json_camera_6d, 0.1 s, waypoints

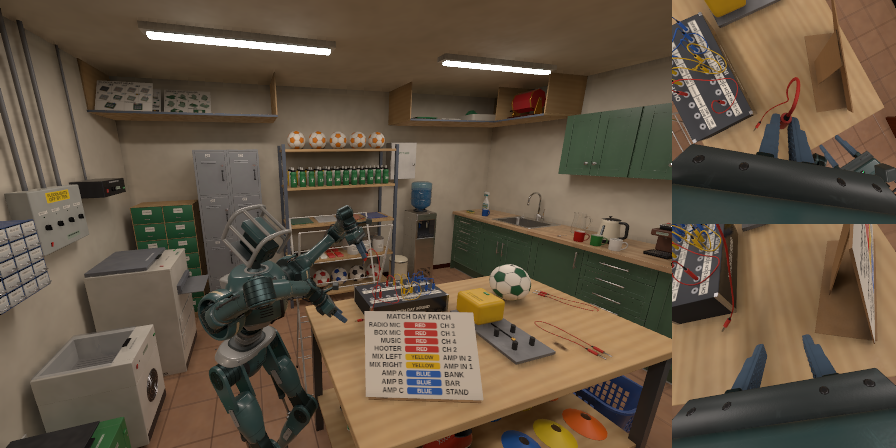R 24 387 1180, 65 65 39, 32 23 -92, 51. L 130 140 1268, 43 90 8, -40 27 -88, 13. Base. Camera 862, -1 -97 -23
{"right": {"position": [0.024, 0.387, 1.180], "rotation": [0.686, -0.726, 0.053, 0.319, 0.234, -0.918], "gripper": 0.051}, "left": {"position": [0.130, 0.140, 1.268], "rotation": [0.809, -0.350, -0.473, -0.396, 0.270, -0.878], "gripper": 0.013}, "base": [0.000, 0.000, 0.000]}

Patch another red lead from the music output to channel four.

{"right": {"position": [0.051, 0.408, 1.222], "rotation": [0.651, -0.755, 0.080, 0.368, 0.222, -0.903], "gripper": 0.051}, "left": {"position": [0.135, 0.101, 1.245], "rotation": [0.777, -0.386, -0.497, -0.390, 0.324, -0.862], "gripper": 0.000}, "base": [0.000, 0.000, 0.000]}
